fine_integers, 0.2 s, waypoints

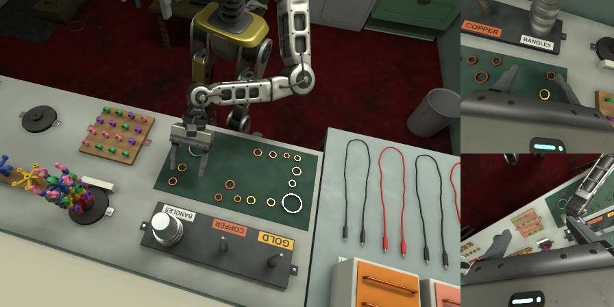R 402 35 401, 0 0 -100, 0 100 0, 110. L 577 218 69, 69 18 -70, 26 -97 0, 73. Base. Camera 799 484 759, -42 -24 -88, -51 86 1
40207,3462,40073,6,-31407,-1,11000,57717,21767,6885,-27872,-3663,-11600,7306,0,0,0

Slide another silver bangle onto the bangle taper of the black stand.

40214,3464,40056,5,-31415,3,11000,53187,20138,5887,-27884,-3683,-11549,7306,13,0,-1
